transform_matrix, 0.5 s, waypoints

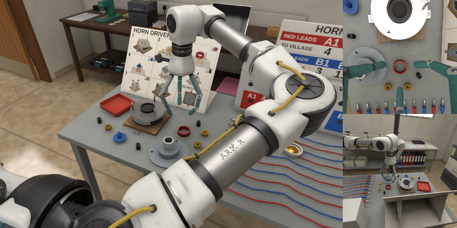R 599 -163 927, 0 0 -100, 76 -65 0, 66, tips 0 -40 199, 34 20 199, -34 20 199. Base. Camera 0 -333 1385, 75 25 -61, 32 -95 0
matrix: 0.653 0.757 0.001 0.599 0.757 -0.653 0.000 -0.163 0.001 0.001 -1.000 0.927; gripper: 0.066; thumb: 0.000 -0.040 0.199; index: 0.034 0.020 0.199; middle: -0.034 0.020 0.199
base: 0.000 0.000 0.000

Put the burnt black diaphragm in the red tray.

matrix: 0.621 0.784 -0.003 0.618 0.784 -0.621 0.000 -0.054 -0.002 -0.003 -1.000 0.976
